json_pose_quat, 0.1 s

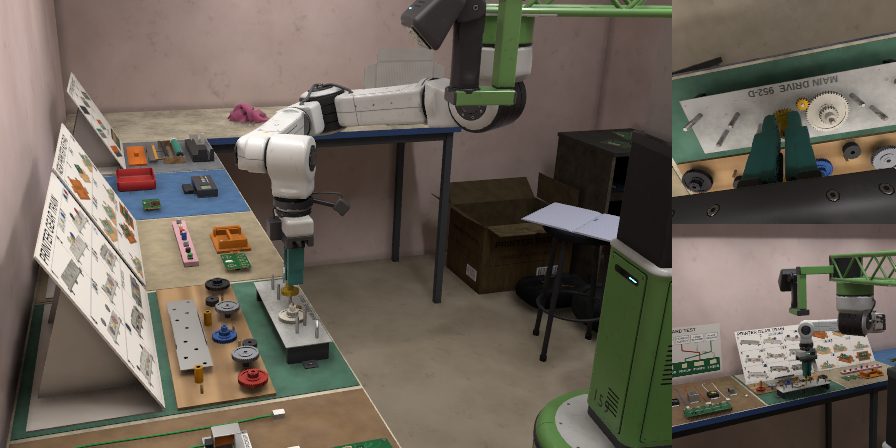R 691 60 96, 0 0 -100, -16 99 0, 10. Base. Camera 806 1259 626, -15 -93 -34, -99 15 2
{"arm": {"position": [0.691, 0.060, 0.096], "rotation": [0.002, 0.078, -0.997, 0.000], "gripper": 0.010}, "base": [0.000, 0.000, 0.000]}

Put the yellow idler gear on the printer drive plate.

{"arm": {"position": [0.691, 0.059, 0.086], "rotation": [0.001, 0.078, -0.997, 0.001], "gripper": 0.000}}
